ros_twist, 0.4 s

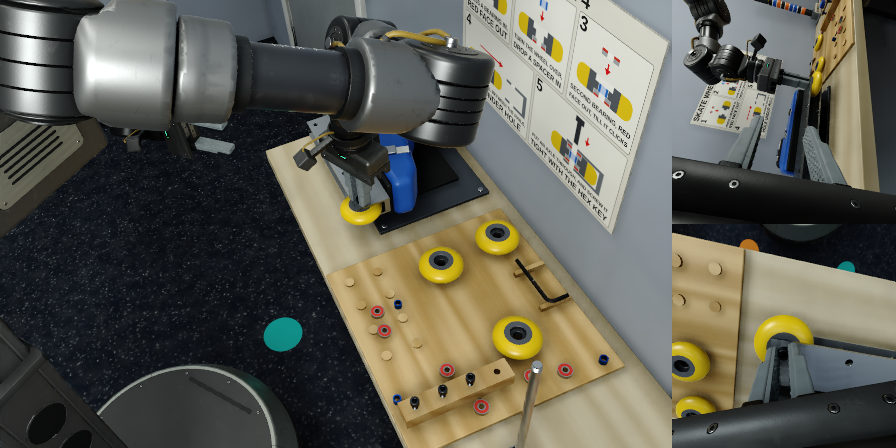R 427 -306 828, 0 0 -100, 24 97 0, 12. L 410 -40 882, 13 -99 0, 0 0 -100, 46. Camera -185 -747 1605, 52 43 -74, 51 -85 -13

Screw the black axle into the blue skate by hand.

right_twist: {linear: {x: 0.000, y: 0.000, z: 0.000}, angular: {x: 0.00, y: 0.00, z: -0.01}}
right_gripper: {position: 0.027}
left_twist: {linear: {x: 0.000, y: 0.000, z: 0.000}, angular: {x: 0.00, y: 0.00, z: 0.00}}
left_gripper: {position: 0.046}
